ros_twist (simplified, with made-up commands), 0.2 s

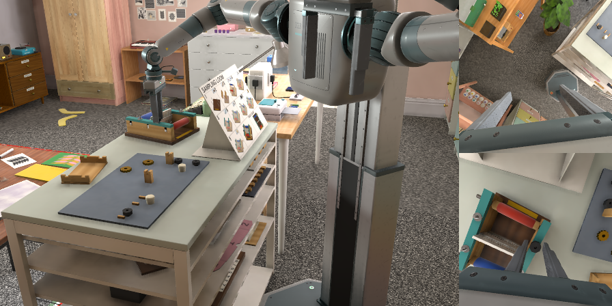R 376 -700 105, 0 1 -100, 62 79 0, 39. L 384 418 496, 0 0 -100, 0 -100 0, 128. Base. Camera 923 1087 698, -41 -83 -38, -89 45 -2

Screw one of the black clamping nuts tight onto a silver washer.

right_twist: {linear: {x: 0.000, y: 0.000, z: 0.000}, angular: {x: -0.01, y: -0.01, z: -0.28}}
right_gripper: {position: 0.000}
left_twist: {linear: {x: 0.000, y: 0.000, z: 0.000}, angular: {x: 0.00, y: 0.00, z: 0.00}}
left_gripper: {position: 0.128}
cmd_vel: {linear: {x: 0.000, y: 0.000}, angular: {z: 0.00}}
